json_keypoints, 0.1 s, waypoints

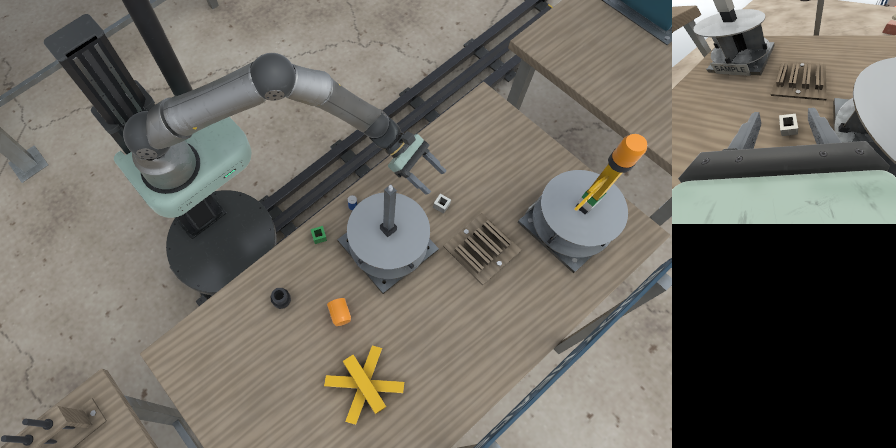R 531 522 806, 86 19 -48, 22 -98 0, 66. Base. Camera 958 -67 2178, -34 21 -92, 64 76 -7
{"arm": {"points": [428.3, 498.6, 864.0, 521.4, 563.6, 806.1, 540.4, 479.9, 806.4]}, "base": [0.0, 0.0, 0.000]}

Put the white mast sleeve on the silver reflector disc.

{"arm": {"points": [449.2, 493.2, 825.8, 540.8, 562.8, 771.0, 563.5, 479.9, 770.9]}, "base": [0.0, 0.4, 0.000]}
